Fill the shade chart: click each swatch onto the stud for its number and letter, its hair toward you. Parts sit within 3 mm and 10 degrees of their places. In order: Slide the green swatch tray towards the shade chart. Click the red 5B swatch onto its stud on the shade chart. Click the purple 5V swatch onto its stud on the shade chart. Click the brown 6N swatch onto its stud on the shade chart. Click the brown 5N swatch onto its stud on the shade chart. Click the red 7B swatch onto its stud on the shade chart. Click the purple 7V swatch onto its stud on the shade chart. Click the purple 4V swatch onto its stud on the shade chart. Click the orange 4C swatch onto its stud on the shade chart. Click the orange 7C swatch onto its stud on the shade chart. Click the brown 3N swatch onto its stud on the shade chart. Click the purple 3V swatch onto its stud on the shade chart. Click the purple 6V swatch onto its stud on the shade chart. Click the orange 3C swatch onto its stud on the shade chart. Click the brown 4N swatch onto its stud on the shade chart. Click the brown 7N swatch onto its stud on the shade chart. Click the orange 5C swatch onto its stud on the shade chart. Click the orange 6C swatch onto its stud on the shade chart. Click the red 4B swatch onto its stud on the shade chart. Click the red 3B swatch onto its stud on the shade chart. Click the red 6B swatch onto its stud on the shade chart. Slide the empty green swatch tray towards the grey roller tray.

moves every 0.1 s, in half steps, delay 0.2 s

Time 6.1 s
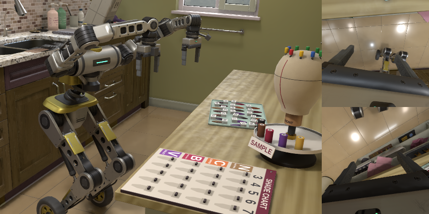C518 R491599680500600500561500579110e429556644 L544598749500600500439500421110e512561811

hold
B504500500
B515500501
B529500503
B542500504
B552500505
B559500506
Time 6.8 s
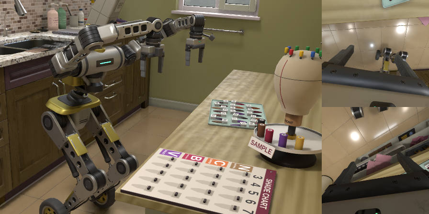C518 R497599676500600500561500580110e434556641 L550598744500600500439500420110e517561808

B561501506
B558501506
B552500505
B543500504
B531500503
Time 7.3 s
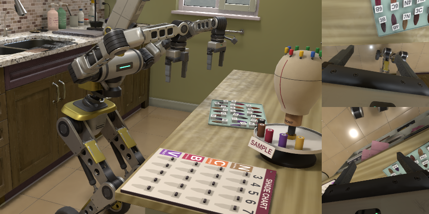C518 R521599660500600500559500581110e461556623 L573598730500600500441500419110e540561792

B516500502
hold
hold
hold
hold
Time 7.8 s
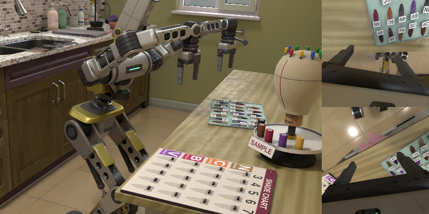C518 R534599653500600500558500581110e473556615 L584598723500600500442500419110e550561784

hold
hold
R515508492500494500460
R533520481500486500460
R561540464500472500460
R586554450500462500460
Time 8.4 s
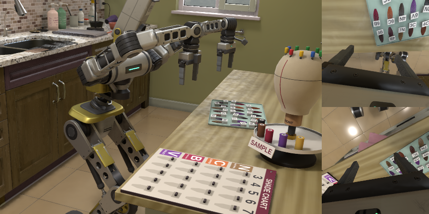C518 R535600652500600500556500583080e474557615 L584598723500600500442500419110e550561784

R600562444500456500469
R597560445500456500500
R571546458499466498500
R543530473499480498500
R520512487499490498500
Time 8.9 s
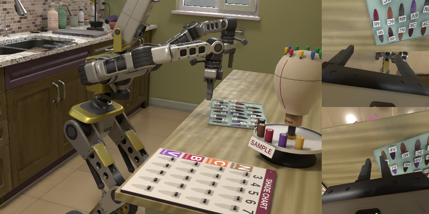C518 R558614639499600501524500597023e488570622 L584598723500600500442500419110e550561784

R507504496
hold
hold
R502530499
R503562497
R501578496
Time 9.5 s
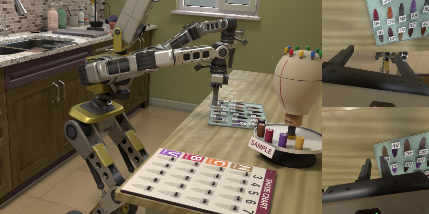C518 R562617637500600500517500599023e491573626 L584598723500600500442500419110e550561784

R501570496
R501544498
hold
R500500500
hold
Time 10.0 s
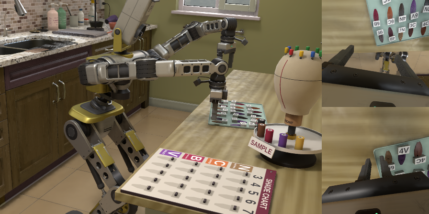C518 R562633636500600500517500599023e491581622 L584598723500600500442500419110e550561784

hold
R501508502
R501516502
R501522502499500502500
R500522500e501504502
R500518500
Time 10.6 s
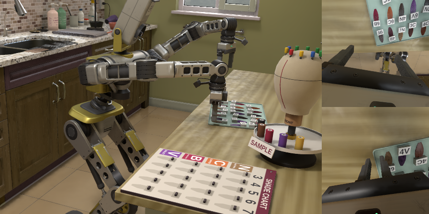C518 R562634636500600500517500599023e492582622 L584598723500600500442500419110e550561784

R500512500
hold
hold
hold
R500500500500500500476
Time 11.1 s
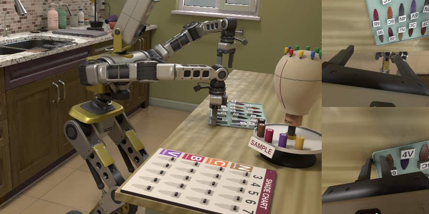C518 R563639636500600500517500599023e492583622 L584598723500600500442500419110e550561784

hold
R500500500
hold
R497500497
R492500491
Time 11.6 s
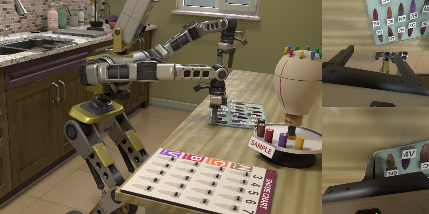C518 R563639636500600500517500598002e492583622 L584598723500600500442500419110e550561784

R485500481500502500500
R476500470
R466500459500504500500
R460500453500506500500
R457500448500506500500
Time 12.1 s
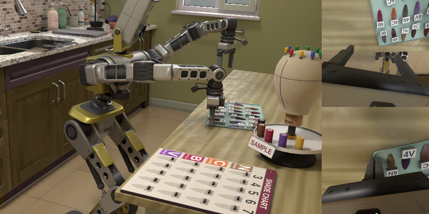C518 R558639631500600500518500598002e489582618 L584598723500600500442500419110e550561784

R457500448500506500500
R457500448500506500500
R457500448500506500500
R457500448500506500500
R457500450500506500500
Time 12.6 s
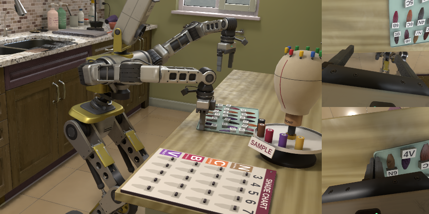C518 R547639617500600500523500597002e477581605 L584598723500600500442500419110e550561784

R457500450500506500500e454492472
R457500448500506500500
R457500448500508500500
R457500450
R457500450500506500500
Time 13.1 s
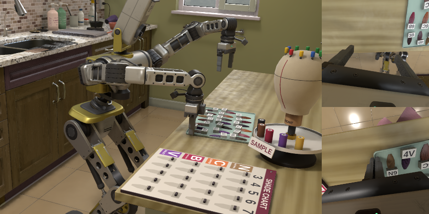C518 R535639604500600500528500596002e465580596 L584598723500600500442500419110e550561784

R457500450500506500500
R460500451499506502500
R465500456499506502500
R472500467
R482500478500504500500
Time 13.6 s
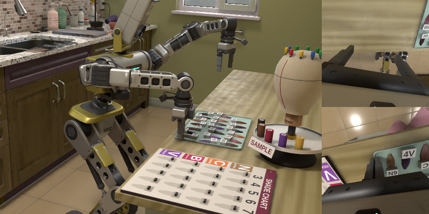C518 R524639590500600500533500594002e453581591 L584598723500600500442500419110e550561784

R489500488
hold
hold
hold
R500500500500500500522
hold
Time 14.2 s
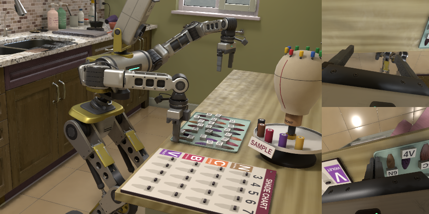C518 R521639586500600500535500594002e449582589 L584598723500600500442500419110e550561784

hold
hold
R500488500
R500470500
R506458502500506500500
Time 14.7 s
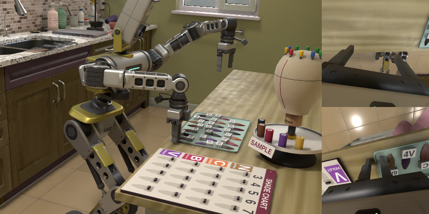C518 R521638586500600500535500594024e449582589 L584598723500600500442500419110e550561784

R514456502500518500500
R529462502500538500500e531474515
R545472503499562502500
R558484502499578502500
R562496504500582500500
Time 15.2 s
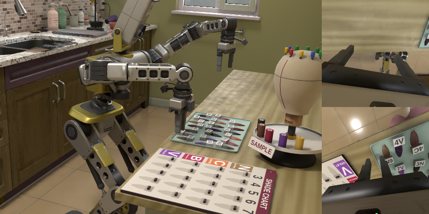C518 R525628586500600500554500584024e452578591 L584598723500600500442500419110e550561784

R551500503498570499500
R537500503498550499500
R520500502501528498500
R506500500501510498500
hold
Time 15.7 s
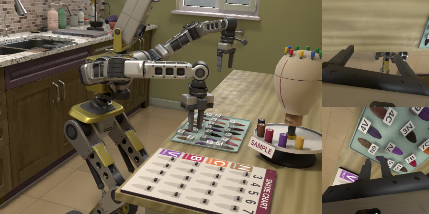C518 R538627587499600500592501539024e467576599 L584598723500600500442500419110e550561784

R500500500
hold
B499500501
B499500505
B500500511
B500500517
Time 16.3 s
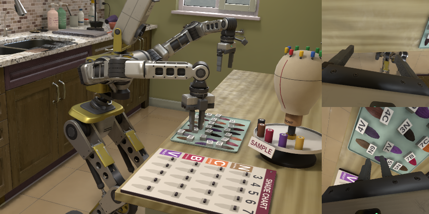C518 R538627587500600500593500537024e467576599 L584598723500600500442500419110e550561784

B500500523
L499500502 B500500529
R501500502 B500500534
B500500539
B500500545
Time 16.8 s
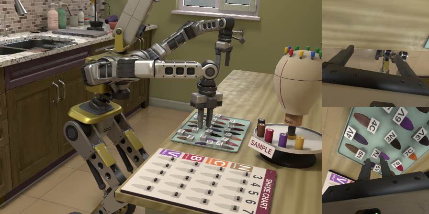C518 R548627595500600500589500545024e475576600 L582598734500600500449500414110e545561791

B500500550
R502500501 L499500502 B500500554
B500500558
B500500563
B500500567
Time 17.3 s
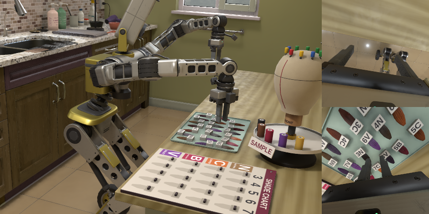C518 R568627615500600500580500560024e494576606 L576598758500600500465500406110e529561806

B500500571
B500500574
B500500577
B500500579
B500500581
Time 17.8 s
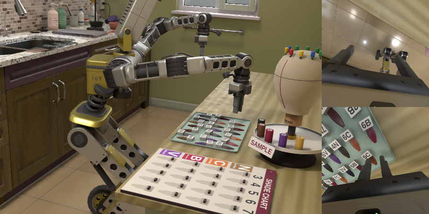C518 R590627649500600500561500579024e520577621 L560598789500600500491500400110e503561823

R499498502 B500500583
B500500584
B500500585
B500500586
B500500587
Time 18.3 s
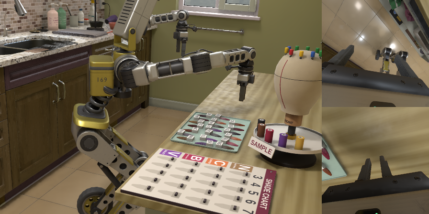C518 R602627695500600500534500594024e544576646 L531598819500600500522500402110e467561834

B500500586
B500500585
B500500585
B500500583
B500500581
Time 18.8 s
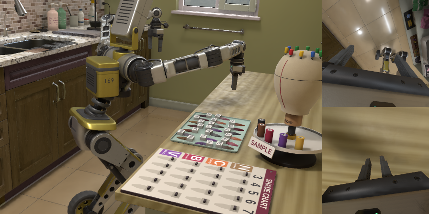C518 R600627744500600500502500600024e561576679 L493598839500600500552500415110e427561832

B500500579
B500500577
B500500573
B500500570
B500500567
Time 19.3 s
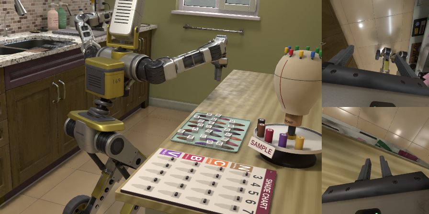C518 R584627786500600500472500596024e566576714 L454598845500600500575500434110e393561820

B500500563
B500500558
R502500499 B500500553
B500500549
B500500544
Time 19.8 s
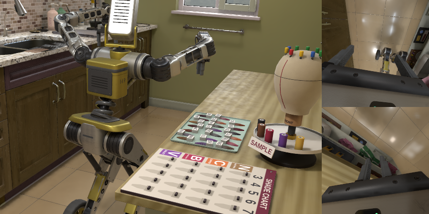C518 R563627816500600500451500587024e562576742 L422598842500600500588500453110e368561802

B500500539
B500500534
L502500501 B500500528
B500500522
R502502499 B500500517
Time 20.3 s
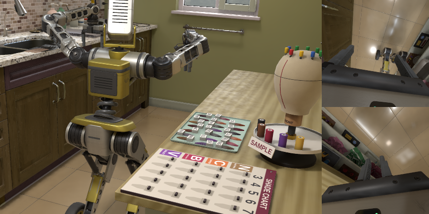C518 R547627831500600500438500578024e556576759 L403598836500600500594500467110e355561787

L502500501 B500500511
hold
B496500501
B487500500
B477500500
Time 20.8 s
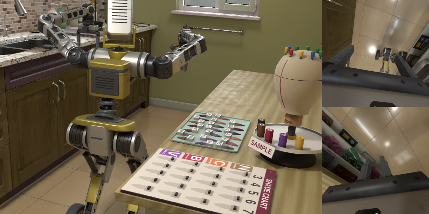C518 R541627835500600500435500576024e553576764 L398598834500600500596500471110e351561782

B466500500
B457500500
B449500500
B442500500
B437500500
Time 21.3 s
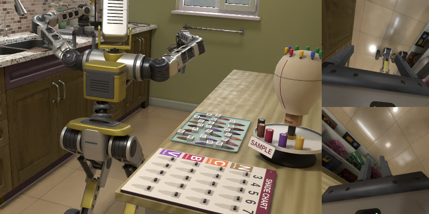C518 R537627819500600500435500576024e550577751 L393598818500600500596500471110e347561769

B434500500
B432500500
B432500500
B434500500
B437500500
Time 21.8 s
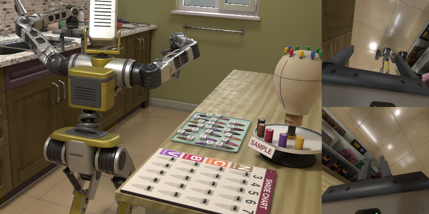C518 R528627789500600500435500576024e540576718 L385598788500600500596500471110e338561736

B442500500
B448500499
B456500499
B465500500
B475500501
